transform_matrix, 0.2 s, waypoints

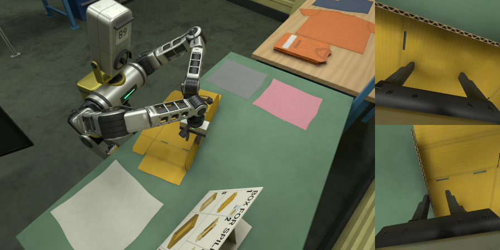R 456 -38 879, -4 0 -100, -99 -12 4, 39. L 377 102 835, 0 0 -100, 13 -99 0, 110. Base. Camera 674 -552 1622, -28 59 -76, 89 45 2
right matrix: 0.116 -0.993 -0.036 0.456 -0.993 -0.116 0.004 -0.038 -0.009 0.035 -0.999 0.879; gripper: 0.039
left matrix: 0.992 0.127 0.004 0.377 0.127 -0.992 0.000 0.102 0.004 0.001 -1.000 0.835; gripper: 0.110
base: 0.000 0.000 0.000

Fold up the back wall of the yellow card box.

right matrix: 0.117 -0.992 -0.046 0.462 -0.993 -0.117 -0.002 -0.039 -0.003 0.046 -0.999 0.879
left matrix: 0.992 0.128 0.004 0.378 0.128 -0.992 -0.008 0.104 0.003 0.008 -1.000 0.822
